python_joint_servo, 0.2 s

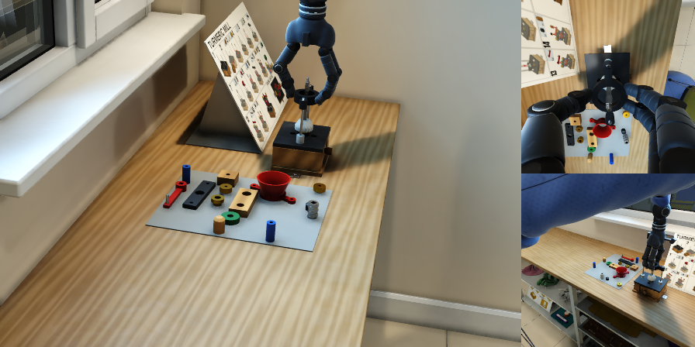R joints 114 41 -123 105 -70 13 -32, 764 -278 176, 0 -1 -100, -100 -6 0, 49, tips 0 -36 176, 15 35 178, -15 35 178. Torso joints 641. Base. Camera 261 1483 814, 29 -86 -42, -94 -35 6
arm.servo_j([1.994, 0.708, -2.143, 1.827, -1.224, 0.229, -0.562])
arm.gripper.move(0.049)
arm.move_thumb(0.000, -0.036, 0.176)
arm.move_index(0.015, 0.035, 0.178)
arm.move_middle(-0.015, 0.035, 0.178)
torso.move(0.641)
base.move(0.000, 0.000, 0.000)

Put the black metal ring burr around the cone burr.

arm.servo_j([1.978, 0.703, -2.158, 1.823, -1.201, 0.214, -0.560])
arm.gripper.move(0.034)
arm.move_thumb(0.000, -0.022, 0.172)
arm.move_index(0.015, 0.024, 0.175)
arm.move_middle(-0.015, 0.023, 0.175)
torso.move(0.642)
